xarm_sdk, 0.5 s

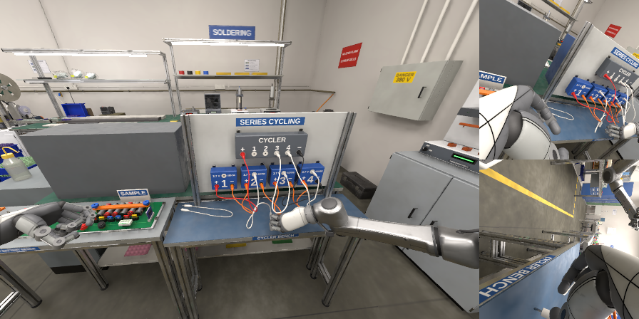R 634 -202 801, 75 30 -59, -41 91 -6, 11, tips 17 32 122, 18 71 123, 7 47 80, -11 43 72. L 441 338 1023, -11 -88 -47, -99 8 9, 11, tips 17 -31 122, 18 -70 123, 7 -47 80, -11 -43 71. Base. Camera 146 -7 1339, 90 -7 -44, -8 -100 0
right.set_servo_cartesian([633.7, -202.3, 801.0, -174.5, 53.7, -151.3])
right.set_gripper_position(87)
right.move_thumb(16.7, 32.0, 121.9)
right.move_index(17.8, 70.5, 123.5)
right.move_middle(6.9, 47.0, 80.0)
right.move_ring(-10.6, 43.2, 71.5)
left.set_servo_cartesian([441.1, 338.4, 1022.5, 169.6, -61.7, -85.6])
left.set_gripper_position(89)
left.move_thumb(16.6, -31.5, 121.9)
left.move_index(17.8, -70.3, 123.4)
left.move_middle(6.8, -46.7, 80.4)
left.move_ring(-10.8, -43.3, 71.2)
base.move(0.0, 0.0, 0.0)

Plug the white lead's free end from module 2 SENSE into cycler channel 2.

right.set_servo_cartesian([636.9, -204.0, 801.4, -174.8, 54.4, -152.5])
right.set_gripper_position(85)
right.move_thumb(16.6, 31.4, 122.0)
right.move_index(17.9, 70.3, 123.5)
right.move_middle(6.8, 47.3, 80.0)
right.move_ring(-10.6, 43.4, 71.1)
left.set_servo_cartesian([441.1, 338.6, 1022.4, 169.6, -61.7, -85.6])
left.set_gripper_position(86)
left.move_thumb(16.4, -31.6, 121.7)
left.move_index(17.6, -70.0, 123.2)
left.move_middle(6.8, -46.8, 80.7)
left.move_ring(-10.8, -43.2, 71.3)
base.move(0.1, 0.0, 0.0)
